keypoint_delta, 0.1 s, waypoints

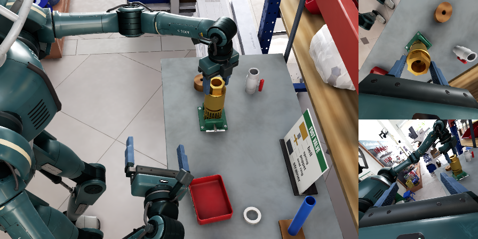R -47 756 504, -11 7 99, 92 38 8, 110. L 118 905 828, 0 100 0, 83 0 56, 61. Camera 1071, 1 79 61, 100 -1 0

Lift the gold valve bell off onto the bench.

R500500500 L500500498513500450487499550
